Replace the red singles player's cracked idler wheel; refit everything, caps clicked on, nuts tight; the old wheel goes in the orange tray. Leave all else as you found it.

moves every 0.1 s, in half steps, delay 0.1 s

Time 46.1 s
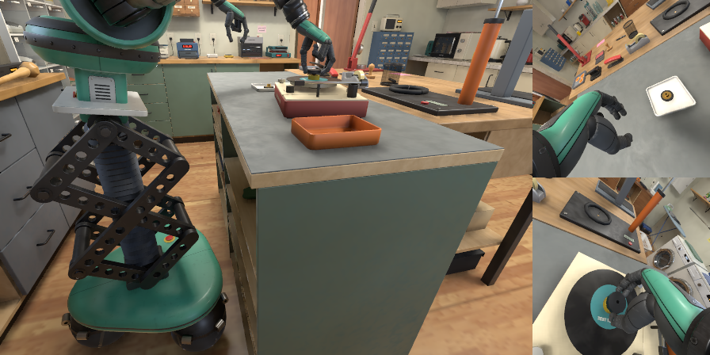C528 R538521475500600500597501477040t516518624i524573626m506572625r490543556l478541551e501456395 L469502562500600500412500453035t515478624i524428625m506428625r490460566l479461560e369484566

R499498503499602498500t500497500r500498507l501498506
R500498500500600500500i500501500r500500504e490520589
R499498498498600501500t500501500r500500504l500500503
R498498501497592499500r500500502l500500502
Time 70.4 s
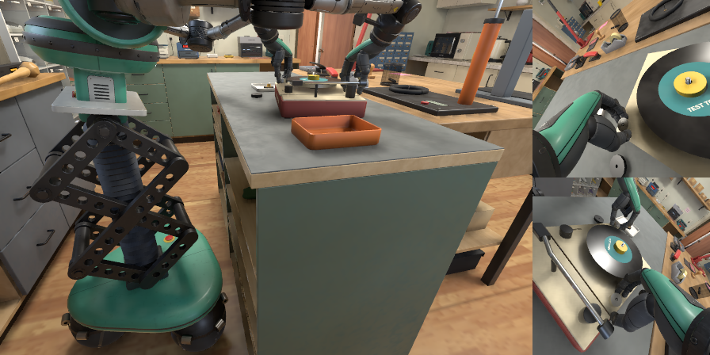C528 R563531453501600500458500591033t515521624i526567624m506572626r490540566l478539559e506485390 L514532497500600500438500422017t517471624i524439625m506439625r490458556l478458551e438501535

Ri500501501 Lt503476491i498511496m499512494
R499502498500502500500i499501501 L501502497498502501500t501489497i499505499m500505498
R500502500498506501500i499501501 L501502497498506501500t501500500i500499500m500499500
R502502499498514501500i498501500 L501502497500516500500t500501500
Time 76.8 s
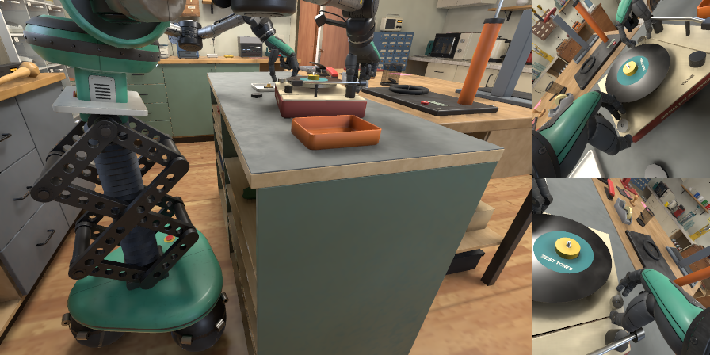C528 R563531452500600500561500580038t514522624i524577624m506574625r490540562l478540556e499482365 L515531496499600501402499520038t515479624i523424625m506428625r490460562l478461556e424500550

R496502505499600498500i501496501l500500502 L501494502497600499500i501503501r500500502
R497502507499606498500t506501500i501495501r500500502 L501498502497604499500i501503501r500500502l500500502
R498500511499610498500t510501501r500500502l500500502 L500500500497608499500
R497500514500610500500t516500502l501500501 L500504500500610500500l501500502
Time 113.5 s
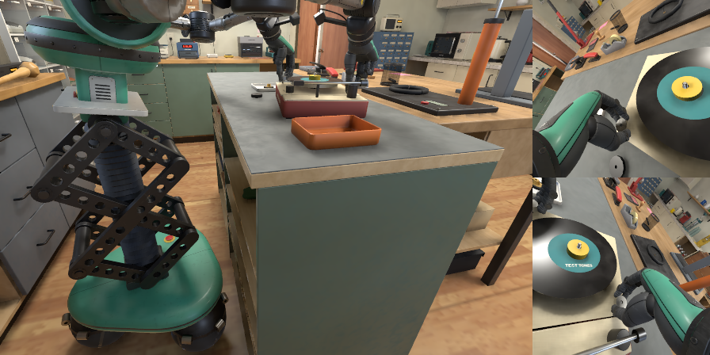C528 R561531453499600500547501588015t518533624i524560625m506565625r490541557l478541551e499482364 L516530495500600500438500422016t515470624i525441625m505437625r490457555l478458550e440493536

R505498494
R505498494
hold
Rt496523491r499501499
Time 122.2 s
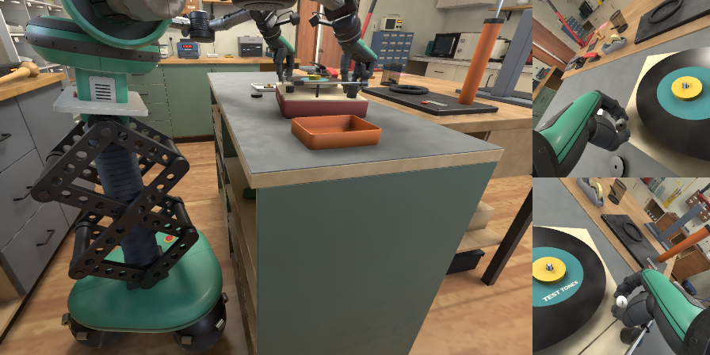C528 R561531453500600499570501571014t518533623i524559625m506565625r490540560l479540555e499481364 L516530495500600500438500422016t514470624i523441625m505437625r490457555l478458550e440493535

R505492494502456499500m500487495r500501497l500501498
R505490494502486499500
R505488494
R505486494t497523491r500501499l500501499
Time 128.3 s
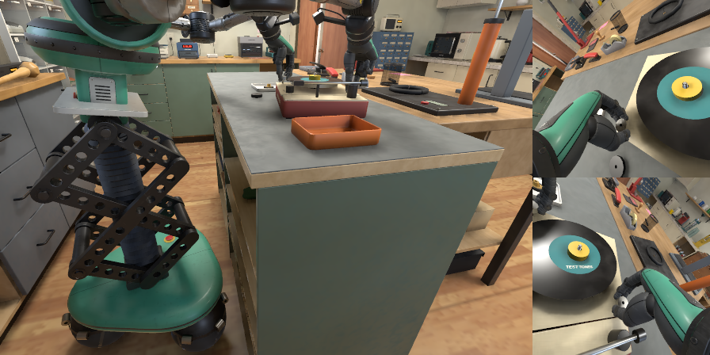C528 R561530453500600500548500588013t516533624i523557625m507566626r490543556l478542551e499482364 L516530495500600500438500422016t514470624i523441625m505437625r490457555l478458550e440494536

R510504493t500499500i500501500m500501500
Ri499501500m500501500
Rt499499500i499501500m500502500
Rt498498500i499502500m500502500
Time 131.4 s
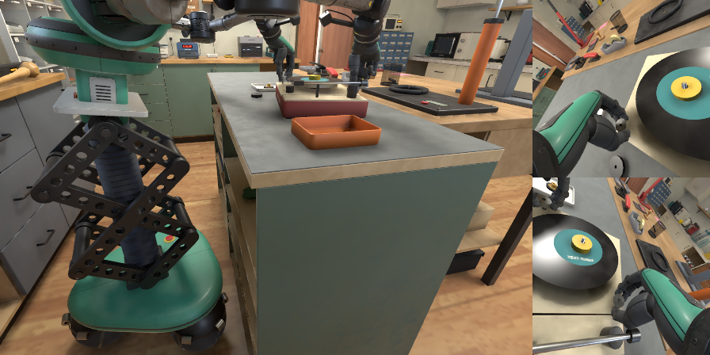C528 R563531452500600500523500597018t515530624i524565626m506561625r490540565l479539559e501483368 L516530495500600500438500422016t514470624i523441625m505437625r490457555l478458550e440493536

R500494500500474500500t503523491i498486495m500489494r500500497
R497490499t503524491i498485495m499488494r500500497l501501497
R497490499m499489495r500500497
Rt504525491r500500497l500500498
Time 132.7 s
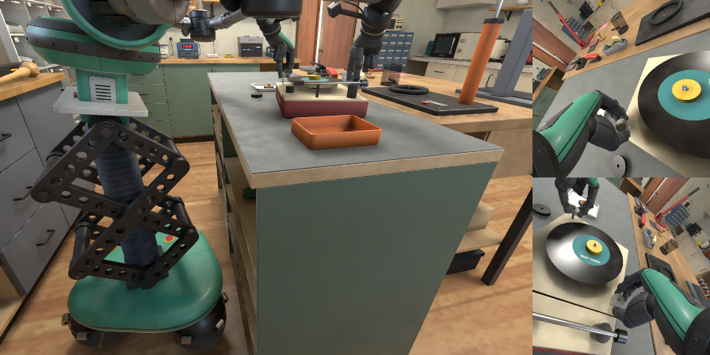C528 R562526452500600500516500599015t515532624i524564625m506560624r490542557l478542551e500481367 L515526495500600500438500422016t514470624i523441625m505437625r490457555l478458550e440491536

R452478489500552500500 L427486511499486498500e470460542
R443480488500562500500 L407496513497484499500e461456549
R439480488500566500500 L398498514497480499500e458450545
R439478488501568502500 L398506517497480499500e453446544
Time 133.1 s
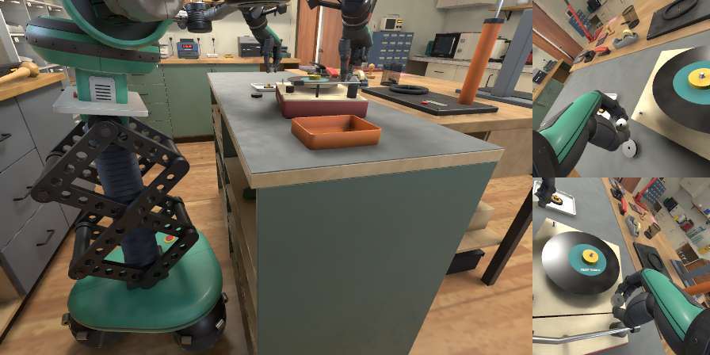C528 R553522450500600500547500588015t515532624i523565626m506560624r490542556l478542551e495479358 L502524497501600499445500417016t514470624i523441625m505437625r490457555l478458550e435484543

R439482488499568503500 L401520514497480499500e456444535
R442480489498568501500 L413542511497482499500e464454525
R442480489498568501500 L429564510498486501500e474462515
R442480489498568501500 L454574507498492501500e491490504
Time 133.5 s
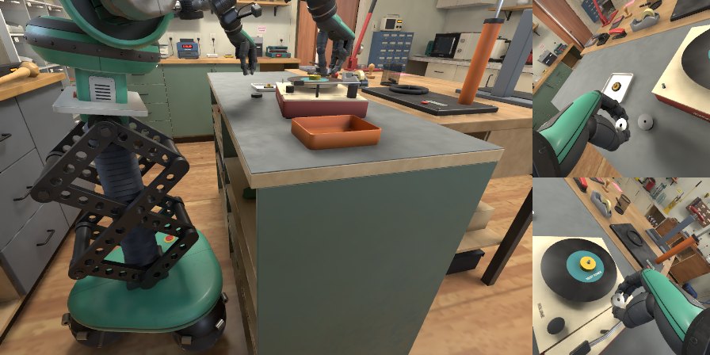C528 R541518447500600500583500556015t515532624i523565626m506560624r490542556l478542551e491476352 L482528500503600497457499410016t514470624i523441625m505437625r490457555l478458550e426474551

R442482489498566501500i498484494m500490496r500501500 L479570505498494501500e501514502
R449484489498560501500 L494556502
R458484492498550501500 L498538501
R469488494498534504500 L498524501
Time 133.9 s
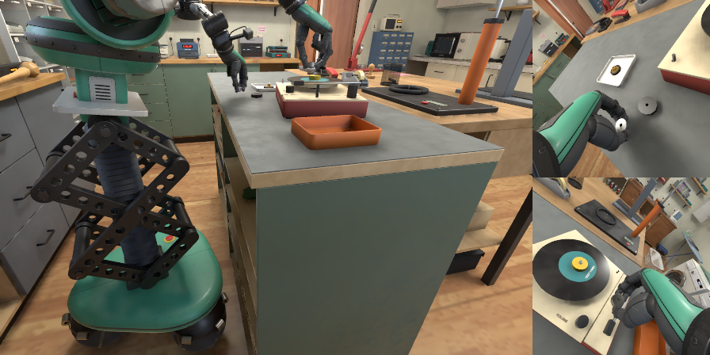C528 R529514444501600501599499513016t515532624i523565625m506560624r490543556l478542551e493474355 L476542501503600496461498408016t514470624i523441625m505437625r490457555l478458550e425475552

R481494496498522504500 L500514500
R491498497 L499508498
hold
L499502498
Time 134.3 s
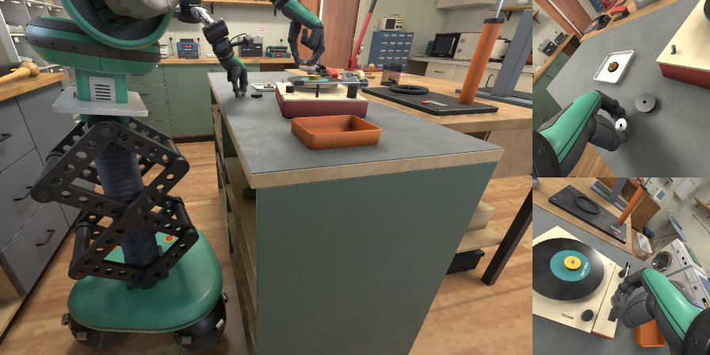C528 R525512443500600500600500495016t515532624i523565625m506560625r490543556l478542551e495472358 L476546501503600497461498408016t514470624i523441625m505437625r490457555l478458550e425476551

hold
hold
R495498496 L499500498t501486496i499508497m501508497
R492496491 L499498498t500499500i500501500m500501500
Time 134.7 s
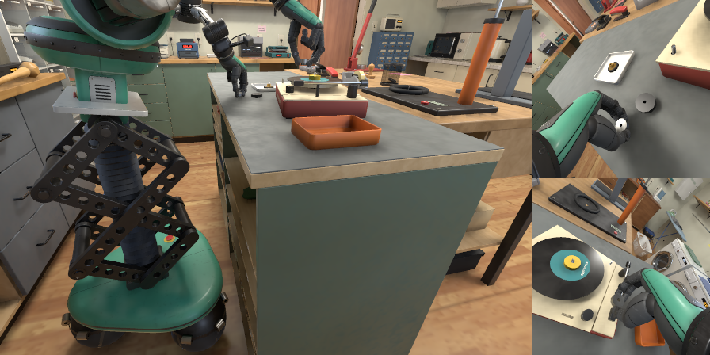C528 R525512443500600500600500495016t515532624i523565625m506560625r490543556l478542551e495472358 L476546501503600497461498408016t514470624i523441625m505437625r490457555l478458550e425476551

R490494485503502501500 Lt500501500i500499500m500499500
R486492480 Lt500501500i500498500m499498500
R481492479503500501500 Lt500501500i500497500m500498500
R476492480501498502500 Lt500502500i500497500m500497500
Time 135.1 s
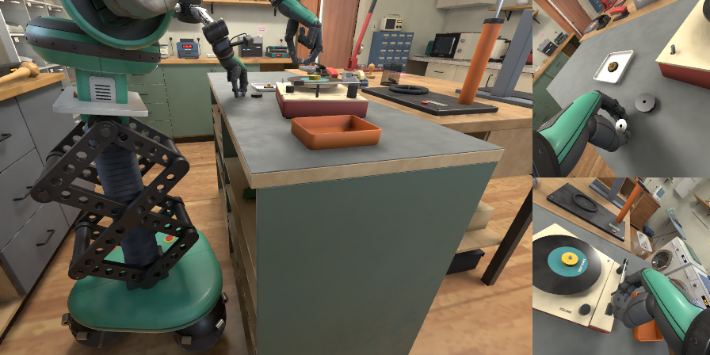C528 R522511440499600501600501494016t515532624i523565625m506560625r490543556l478542551e493473355 L476546501503600496461498408021t514473624i524439625m505435625r490457555l478458550e425476551

R474496486502500503500 L500496500t501507500i500490500m500492500r500501502l500501501
R471502493 L500490500t501506500m501492500r500502506l501502505
R465508502504500502500 L500484500t501503500i500493500m501496500r500501504l500502504
R464510510 L498478501r500503504l501502505
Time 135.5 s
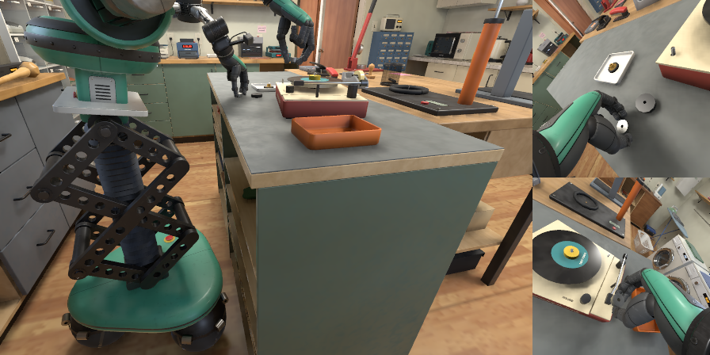C528 R517511437498600503600502494016t515532624i523565625m506560625r490543556l478542551e491474352 L476544501503600496461498408035t515479624i524430625m505427625r490459559l478460553e425476552

R460516523502500503500e514488520 L498474504r500502504l500500503
R453524537 L493472522l500500503
R444538560501500502500 L472472587501500502500l501500502e412480553
R435552586501500502500 L447474657r500500502l501500502e337484577
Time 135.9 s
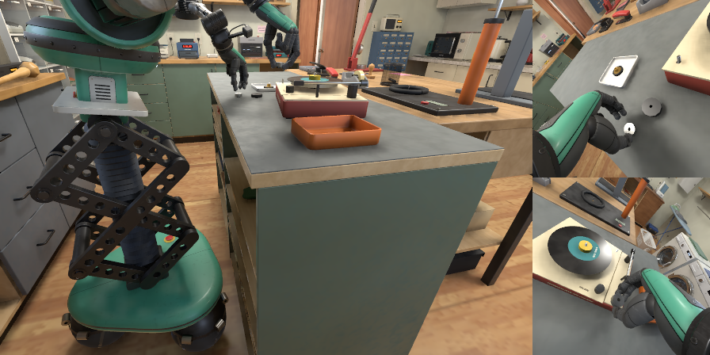C528 R507516443497600505600503495016t515532624i523565625m506560625r490543556l478542551e493472355 L475539504503600497461498408035t515478624i524428625m506428625r490461564l478460558e423474553

R422570623503500501500 L432472699e285500572
R411582650503500501500 L434472698501500502500r500499501l500500501
R412592655 L455472647r500499501
R424590637504500502500t502524490m499491496 L483472585502500503500
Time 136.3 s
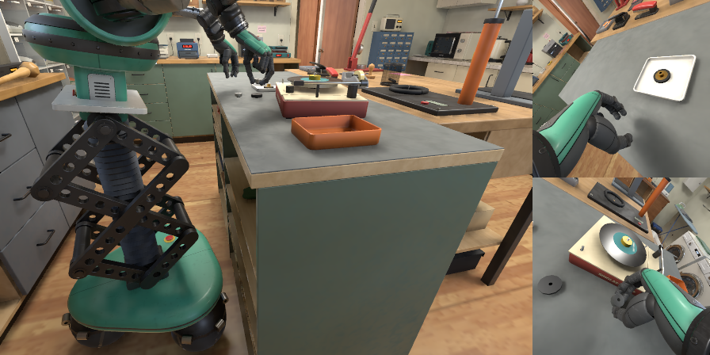C528 R491531470496600506600505495016t515531624i523565625m506560625r490543556l478542551e504472385 L463533543502600497461498408035t515478624i524428625m506428625r490460565l479461559e384473566

R453570588e491538618 L509468528504500502500
R482548537503500501500 L521470495e526486499
R497528507 L523474477504500502500
R500516500 L522474473
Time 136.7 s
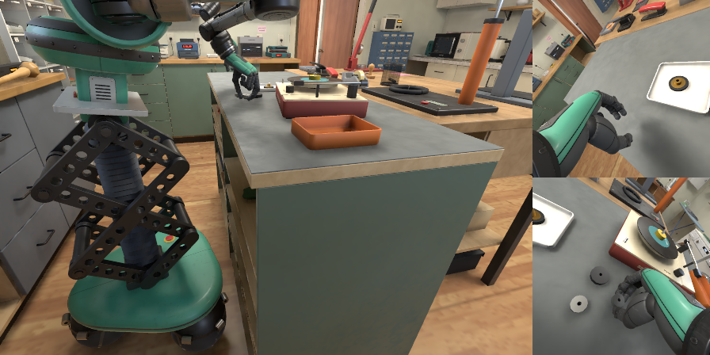C528 R482545486495600507600506495015t514532623i523564625m505560625r490543556l478542551e504480412 L464528548501600499460499408035t515478624i524428625m506428625r490460566l478461559e378474567

R502514499 L515486475
R500516500 L511492485
R499516498
Rm501493498
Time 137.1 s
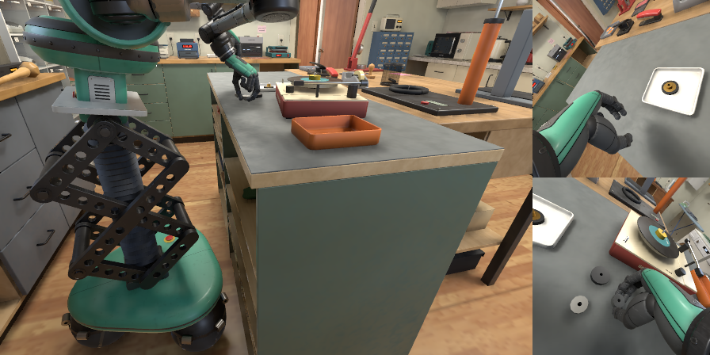C528 R482545486496600509600504494015t514531623i523563624m505559624r490543556l478542551e504480412 L467524544500600500460500408035t515478624i524428625m506428625r490460566l478461559e385471566

Rt504526490i499487496m501491495
hold
hold
hold
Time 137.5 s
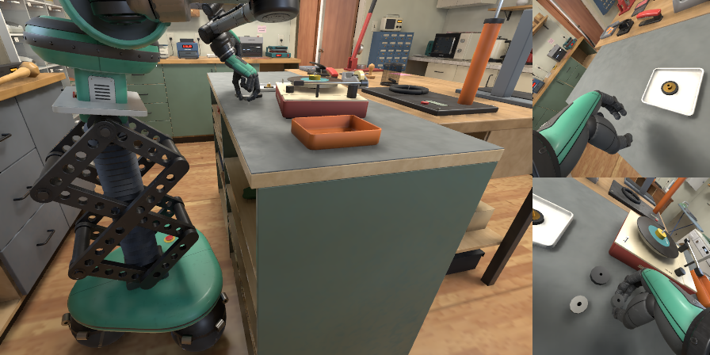C528 R482545486497600509600504494016t514530624i523563624m507559623r490543556l478542551e504480412 L467525544500600500460500408035t515478624i524428625m506428625r490460566l478461559e385471566

hold
L502500503
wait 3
R498508501t502514496i499493498m499495498 L506500498498496501500
R498502501t500499500i500499500m500499500 L515498494497494502500
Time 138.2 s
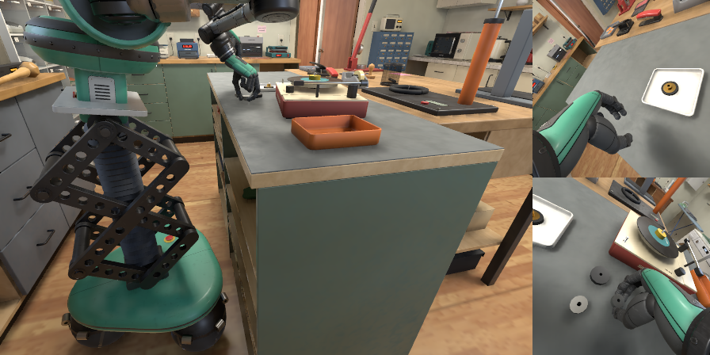C528 R482545486497600509600504494016t514530624i523563624m507559623r490543556l478542551e504480412 L467525544500600500461500408035t515478624i524428625m506428625r490460566l478461559e385471566

R500500500i500501500m500501500 L524498489495490503500
Rt500499500i500501500m501502500 L530496487492488503500
Rt500499500i500502500m500503500 L534496482491484501500
Rt500498500i500503500m500503500 L539494479489482502500
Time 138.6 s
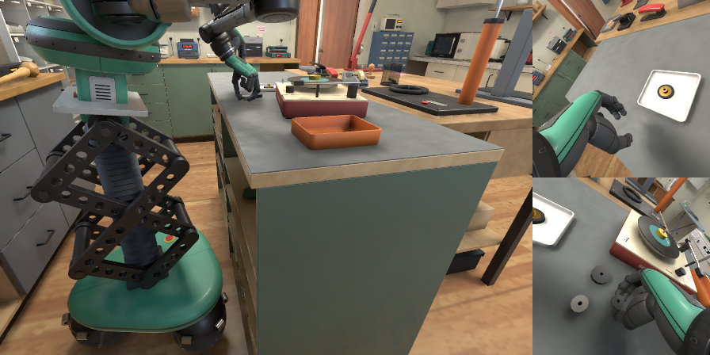C528 R482545486495600508600505495020t514527624i523564624m507561624r490543556l478542551e504481412 L473524541498600495468495405035t515478624i524428625m506428625r490460566l478461559e391469565

R500496500t500494500i500509501m500510501r500498503l500498502 L543494478489482502500
R502492499i500511501r500497504l500499503 L546494476488482503500e558490482
R500484500i500508501m500507501r500498506l501498506e501490497 L545496474488480503500e557488481
R500478500t501499500i500501500r500499505 L544494472487480502500
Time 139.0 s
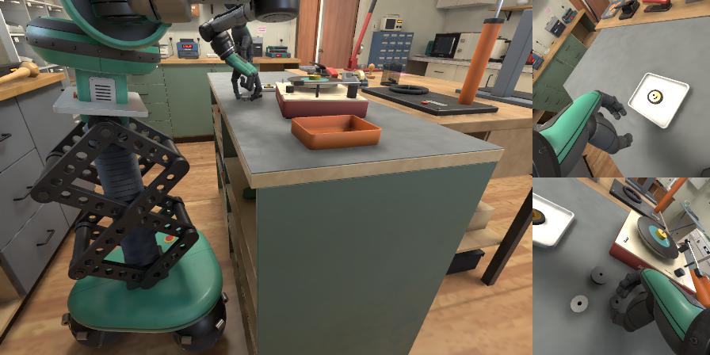C528 R482544486495600508600506495035t514522624i523574625m507570624r490540560l478540554e505480412 L482523536497599486481486403035t515478624i524428625m506428625r490460566l478461559e403468562

R500468500i500497500r500500504l500500503 L544492472487480499500
R501466497l500500502 L541496472488480501500
R507446495501502502500r500500502l500500502e498464489 L544496472488480501500
R517432489501508504500r500500502e497442478 L546496471487480499500
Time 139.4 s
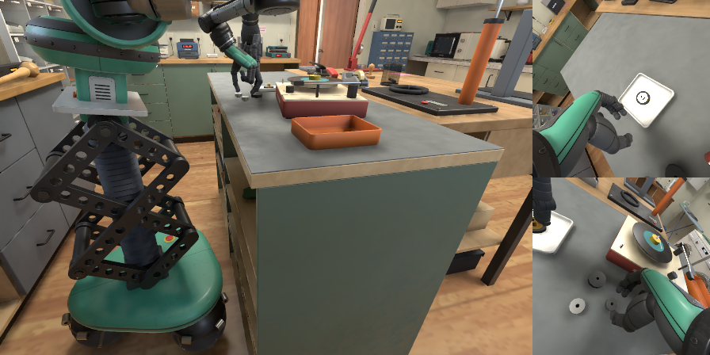C528 R482536485495600508600506494035t515522624i523572625m507571625r490540565l478539559e504475410 L492522529499597476498476403035t515478624i524428625m506428625r490460566l478461559e416467556

R537424470500516510500e499448452 L545494470487480499500
R557432452500524514500e501458424 L542494466487480499500
R573452440500530517500e499466413 L544494465488480496500
R580476440501532519500e499488416 L544496465488480496500
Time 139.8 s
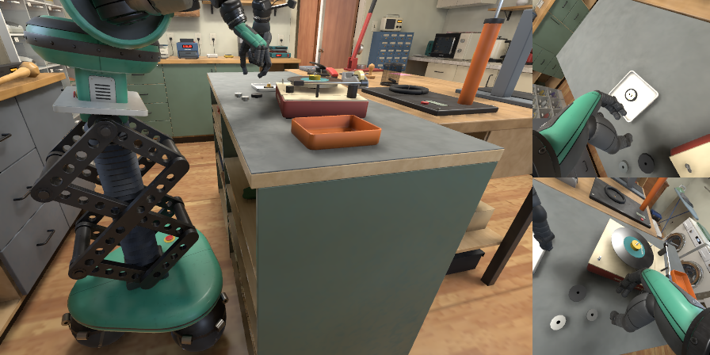C528 R491523478489599510597513482035t515522624i523572625m507571625r490540566l478539559e504467401 L500521523503595468510468406035t515478624i524428625m506428625r490460566l478461559e423467551

R582490446504532519500e498508429 L544494465488480496500
R581496452504532519500e498516436 L542498462486480497500
R582494461505532518500 L542494459488480496500
R583496465507534517500 L541494457488480496500
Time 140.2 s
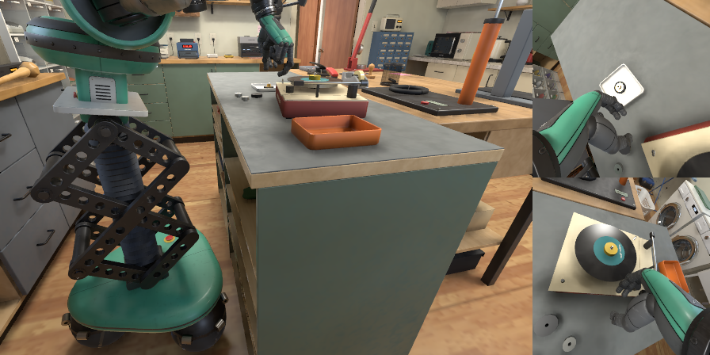C528 R508520468477596516588527460035t515522624i523572625m507571625r490540566l478539559e504467386 L510520515510591460523459412035t515478624i524428625m506428625r490460566l478461559e431469545

R582496471507534517500 L542494452489480495500
R581496474508532516500 L543496449488480493500e533502460
R581496476508532516500 L540496446488480493500e531500460
R582496478510532515500 L537494448489482495500e528502459
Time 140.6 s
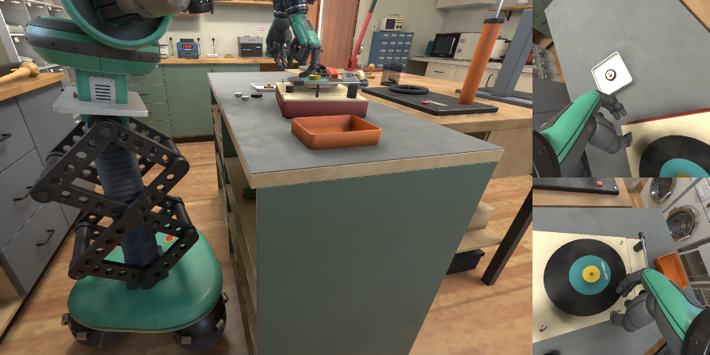C528 R525520462470591527572541443035t515522624i523572625m507571625r490540566l478539559e503470380 L519519504519587455534451419035t515478624i524428625m506428625r490460566l478461559e439470537

R581494481512532514500 L534496450489484495500e523502463
R578494483511532512500 L530496455491486494500e519502468
R569496487511528509500 L524498464494488495500
R556498491510522508500 L518498473495490496500
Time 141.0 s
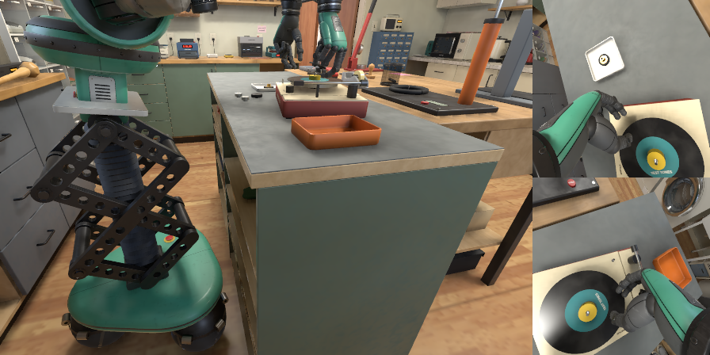C528 R541518459468585541552552433035t515522624i523572625m507571625r490540566l478539559e503472380 L526518494527583452541445427035t515478624i524428625m506428625r490460566l478461559e444470529

R539498493508516504500 L512498482496494498500
R524498496504510502500 L507498488499496498500
R511498498
R502498499500502500500
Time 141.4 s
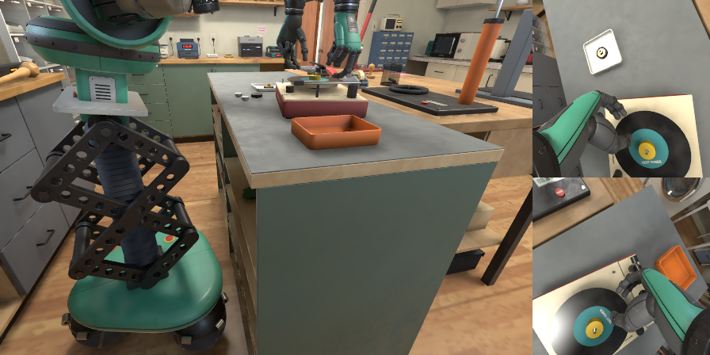C528 R549518458470582549543557430035t515522624i523572625m507571625r490540566l479539559e504473381 L528518491530582451543443430035t515478624i524428625m506428625r490460566l478461559e446471525

hold
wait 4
L498498497
hold
hold
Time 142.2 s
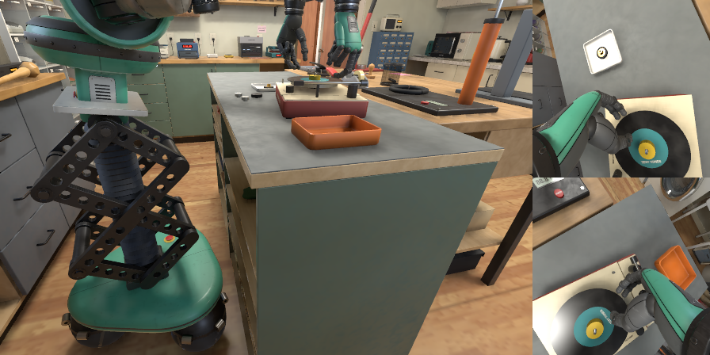C528 R549518458470582549543557430035t515522624i523572625m507571625r490540566l479539559e504473381 L528518490530582451543443430035t515478624i524428625m506428625r490460566l478461559e446471525

hold
R503518501500496500500 L503518501
R506536501500494500500 L503538501500502500500
R504544499501496502500 L502546499497502499500
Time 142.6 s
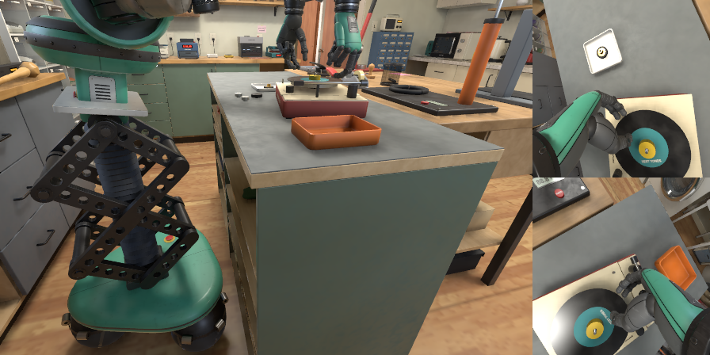C528 R549519458470582548544557431035t515522624i523572625m507571625r490540566l479539559e504473381 L528519490530582451543443430035t515478624i524428625m506428625r490460566l478461559e446471525

R501538502504498502500 L502538499496502498500
R497526502508500504500 L503526498492500496500
R495512506512500507500 L503514493490500492500
R493502507513500508500 L503504491487500492500
